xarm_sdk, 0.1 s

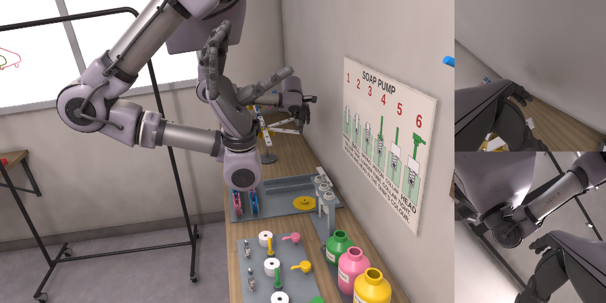R 71 -302 657, 60 -29 75, -75 12 65, 96, tips 15 -12 123, 26 105 124, 5 106 125, -16 106 122, -40 102 103. L 349 442 197, -1 1 -100, -48 -88 0, 81, tips 15 2 125, 25 -94 126, 5 -94 126, -11 -40 66, -27 -38 59. Base. Camera -3 -820 747, 1 90 -44, 99 -8 -14
right.set_servo_cartesian([70.6, -301.6, 657.3, 41.0, -8.1, 73.7])
right.set_gripper_position(850)
right.move_thumb(15.0, -12.1, 123.1)
right.move_index(25.9, 105.5, 124.4)
right.move_middle(5.0, 106.4, 125.3)
right.move_ring(-16.1, 106.2, 121.7)
right.move_little(-39.7, 102.0, 103.2)
left.set_servo_cartesian([349.0, 442.5, 196.7, -179.9, 0.5, -28.7])
left.set_gripper_position(716)
left.move_thumb(14.9, 2.0, 124.6)
left.move_index(24.8, -93.9, 125.9)
left.move_middle(5.0, -93.9, 125.9)
left.move_ring(-11.3, -40.2, 65.6)
left.move_little(-27.1, -37.6, 59.2)
base.move(0.0, 0.0, 0.0)

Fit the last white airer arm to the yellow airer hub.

right.set_servo_cartesian([70.3, -301.4, 656.9, 41.1, -8.0, 73.8])
right.move_thumb(15.0, -12.0, 123.1)
right.move_index(25.9, 105.4, 124.4)
right.move_middle(5.0, 106.3, 125.3)
right.move_ring(-16.1, 106.2, 121.8)
left.set_servo_cartesian([353.0, 393.8, 176.7, -179.7, 0.0, -47.7])
left.set_gripper_position(850)
left.move_thumb(14.9, 12.0, 123.6)
left.move_index(25.5, -101.3, 125.9)
left.move_middle(5.0, -104.9, 125.9)
left.move_ring(-11.5, -40.2, 65.7)
left.move_little(-27.1, -37.7, 59.1)
base.move(0.0, -0.2, 0.0)
